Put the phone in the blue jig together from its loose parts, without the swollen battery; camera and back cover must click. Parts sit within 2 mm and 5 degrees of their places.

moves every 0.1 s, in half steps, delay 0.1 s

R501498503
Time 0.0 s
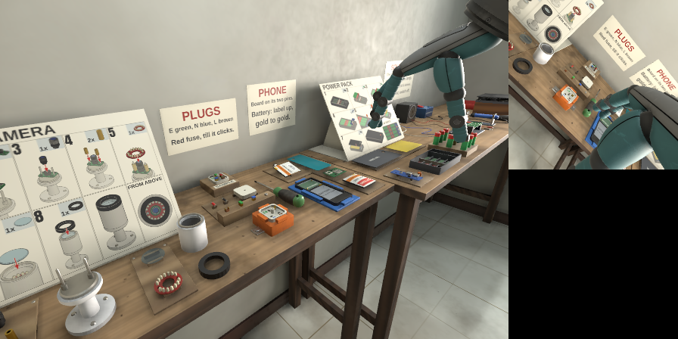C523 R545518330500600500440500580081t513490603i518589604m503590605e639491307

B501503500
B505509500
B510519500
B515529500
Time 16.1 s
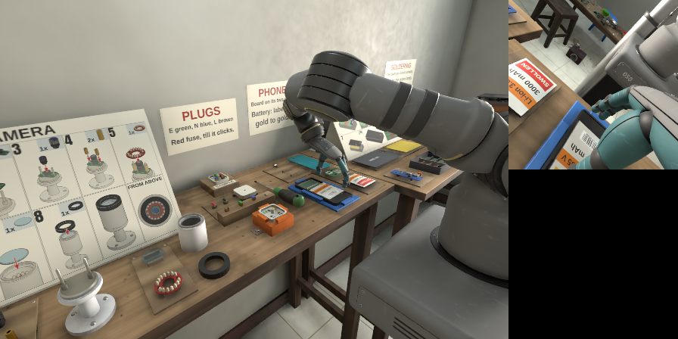C523 R546574413508599507560501420081t513492604i518586605m503587605e526508353

R520524538
R515524531
R507524517
R497516505
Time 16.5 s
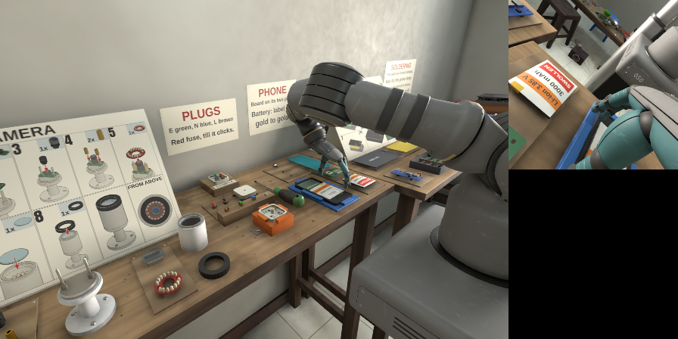C523 R549578419508599507560500420081t513492604i518586605m503587605e527512359

R492510498
R489504494
R488504493m500499500
hold
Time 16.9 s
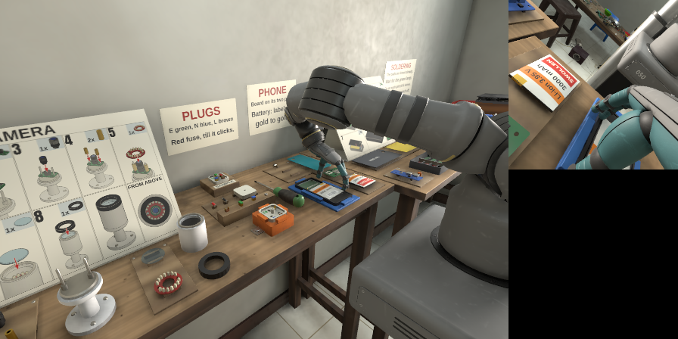C523 R548579418508599507560500420081t513492604i518586605m504587605e527513359

R495500497
R499494497m499498501
R501486498
R505472496
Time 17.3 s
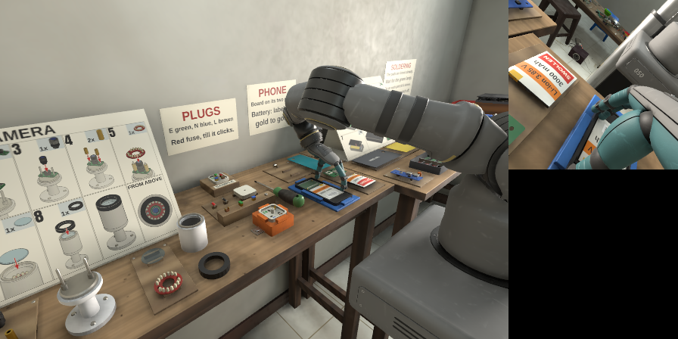C523 R547579418508599507560500420081t513492604i518586605m503586605e527513358

R506462494
R506468494m500501500
hold
R502496501
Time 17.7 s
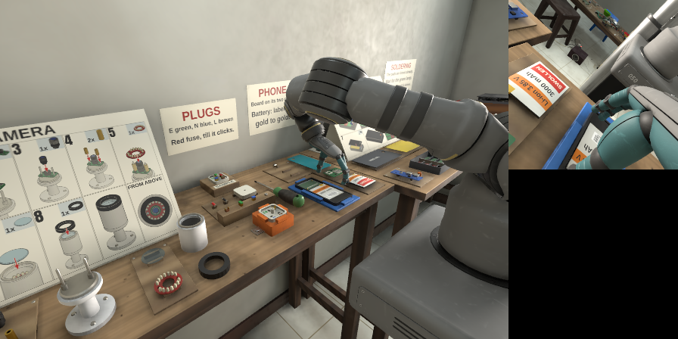C523 R547574417508599507560501420081t513492604i518586605m503586606e527510357

hold
hold
hold
Ri499500500m500494500
Rt500499500i497501500m500475494
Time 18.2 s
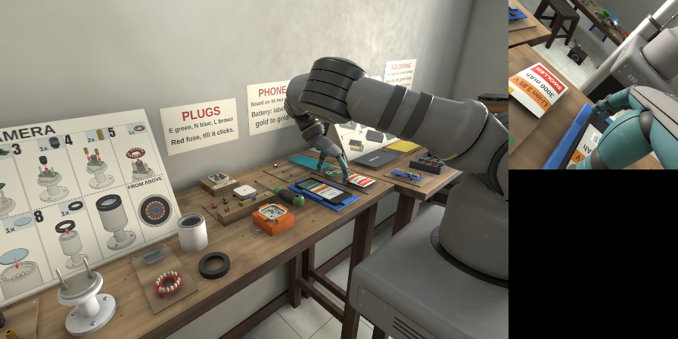C523 R547574417508599507560501420081t513492604i518586605m503586606e527510357

Rt500498499i496502499m501456477
Rt500497499i496503499m502461463
Rm501478468
Rm500493483
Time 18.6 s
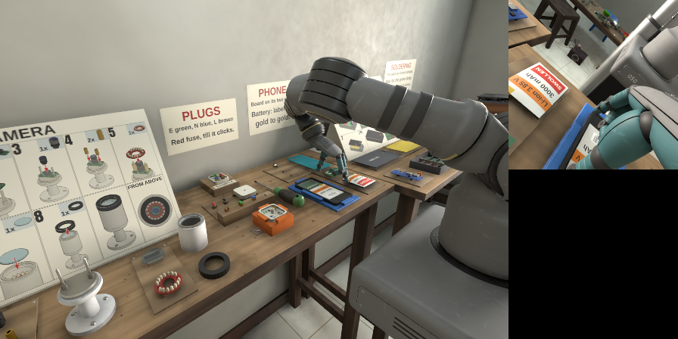C523 R547574417508599507560501420061t513490603i514588604m504540577e527510357

Rm501498492
Rm500499495
hold
Rm500500498
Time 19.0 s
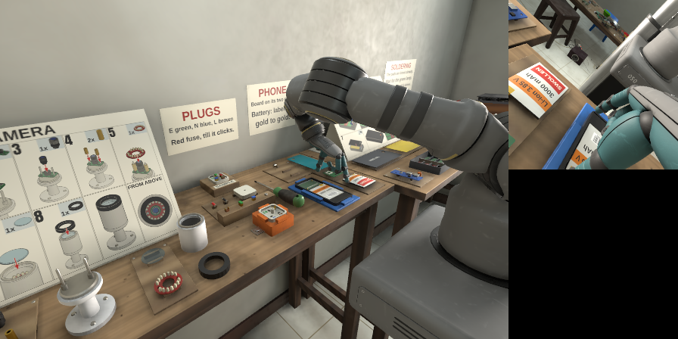C523 R547574417508599507560501420061t512489603i513589604m505537563e527510357

R503500504500494500500t500508501i499491501
R506500510500480500500t500512497i499485493
R510502515497466501500t500515491i500485489
R513502518497456501500t500513487i501489487
R512502520497454501500t500510490i501491493
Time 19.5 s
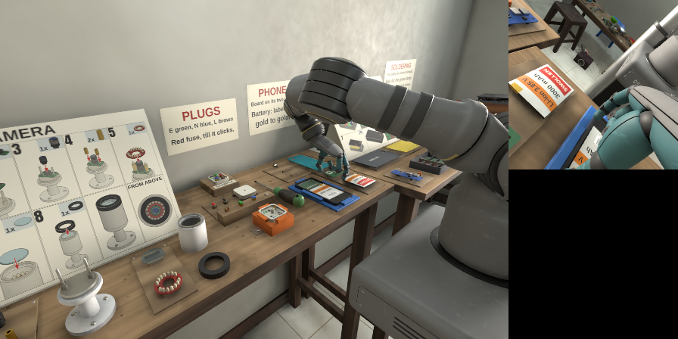C523 R548574418507599507567500426041t513502601i512573599m505537562e526510356

R512502520497452501500t500506497i500501500e497490489
R514502521496454500500t500503500i500496499m500500499
R512502520496454500500t500501498i500496499m500499500
R514502521497454501500t500501498i500498499
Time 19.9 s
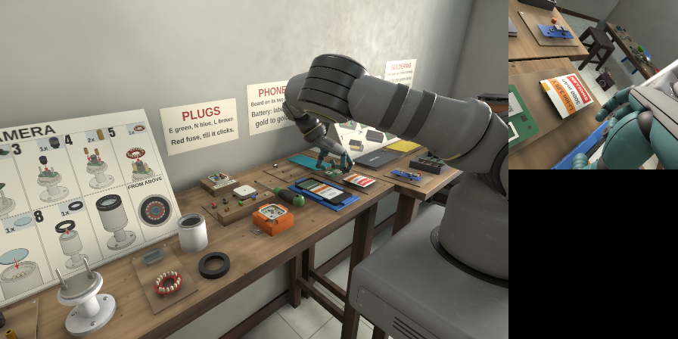C523 R550574421505600507585499448028t513512593i513568593m505537562e526509354

R512504520497454501500t500501498i500498500
R514502521497454501500t500503499
R512502520497454501500t500505499i501494498m500501498
R514502521497454501500t500503500i500499500m500501500
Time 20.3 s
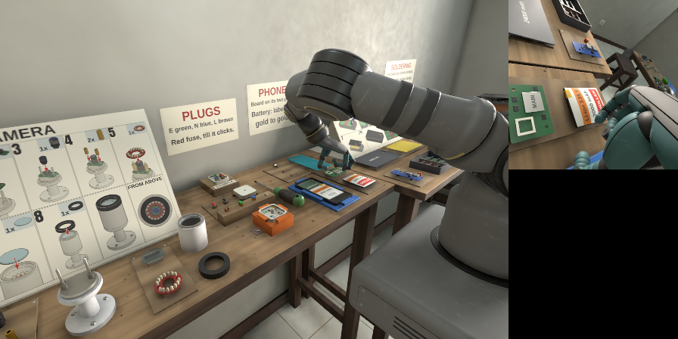C523 R552575425503600506597499474024t513513590i513564592m505536562e525507351

R512504520497452501500i500497499
R512504520497452501500t501498501i500502501m500500501
R512502520497454501500t501500500
R514502521497454501500
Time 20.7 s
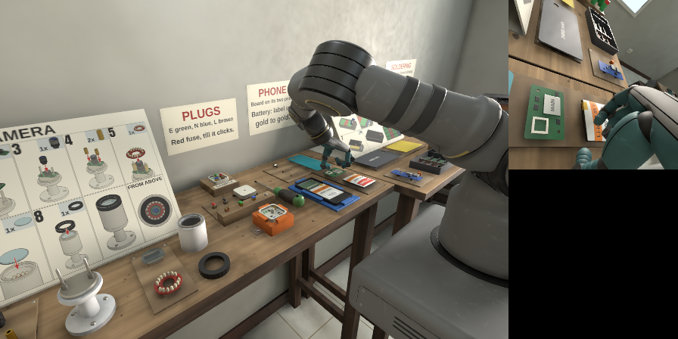C523 R554576428501600504600499503020t513516591i514561591m505537562e525505349

R514502521496454500500e513472498
R512502520496454500500
R511502522497454501500
R512502520497454501500
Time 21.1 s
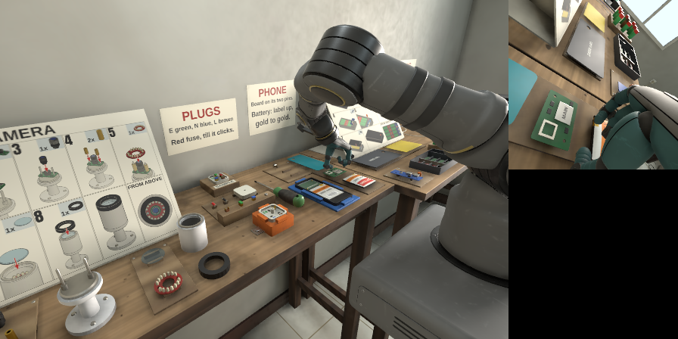C523 R556576432500600501595500531021t514516590i514563592m505537562e527500348

R514504521497454501500
R513502518497460501500
R507500513499474502500
hold
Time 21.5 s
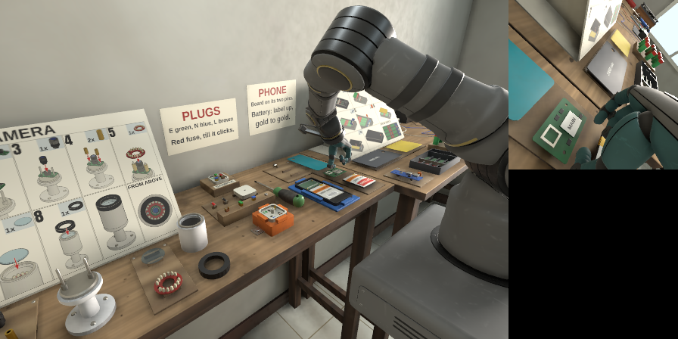C523 R558577435499600499583501556021t514516590i514563592m505537562e530495349

hold
hold
R505516516499500497500
R507534529
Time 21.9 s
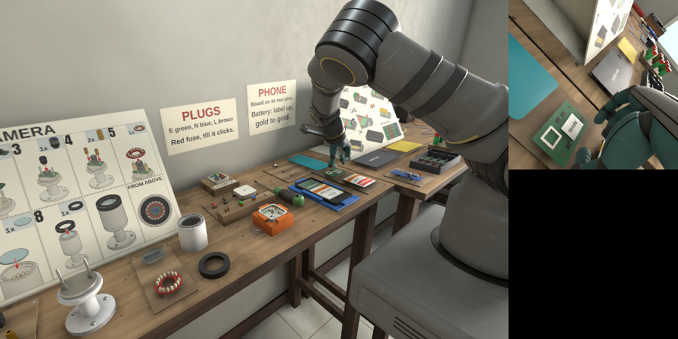C523 R558577436499600499580502560021t514516590i514563592m505537562e531494349

R507544529497500496500
R504540518
R501524507
R501510503
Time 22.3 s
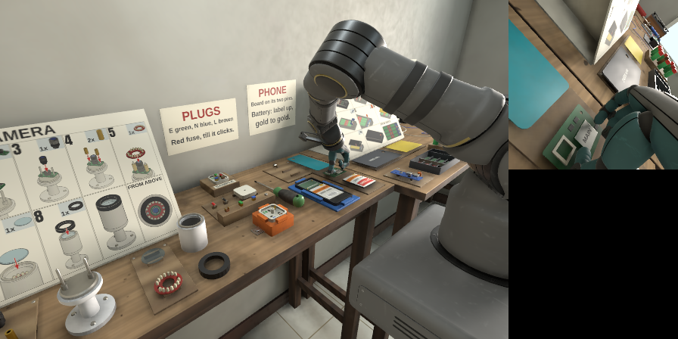C523 R559583440501600498580501560021t514516590i514563592m505537562e530499354

R500504500500500500500
Rt500503500i500498500
R500504500t501508500i501492501
Ri500495501
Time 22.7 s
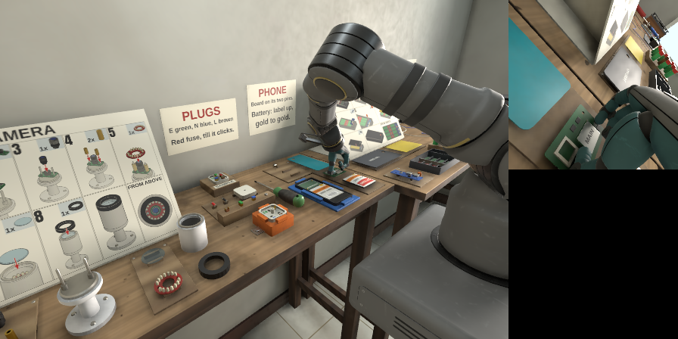C523 R560584440501600499580500560019t514518590i514561591m505537562e530500355

Rt500501500i500499500m500500499
Rt500500499m500500497
Rt500500499i500499499
Rt500502499i500498500m500500497
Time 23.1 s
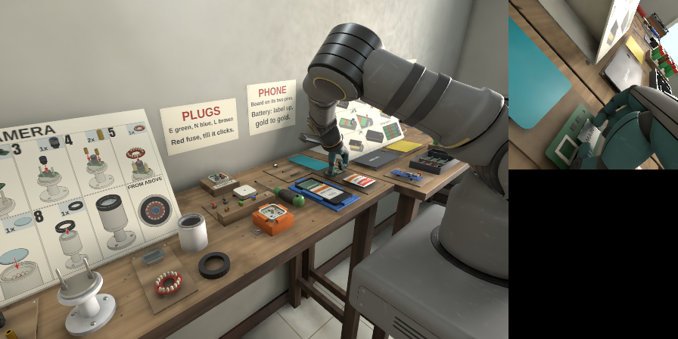C523 R559584440501600498580500560013t514521590i514557590m505537560e530500355

Rt500503500m500500497
Ri500498500
Rt500503500i500497500m500500498
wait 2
R499486497
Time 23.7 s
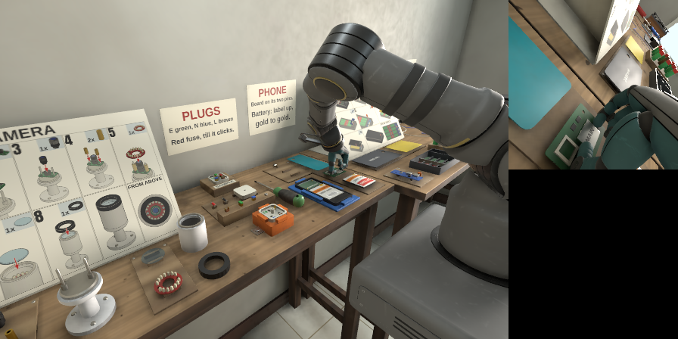C523 R559584440501600498580500560012t514522590i514557590m505537556e530500355

R492470493
R470458475t500504499i500497499
R444462456t501505498i501496499
R420476437t501506498i501495499m500500499e484488428
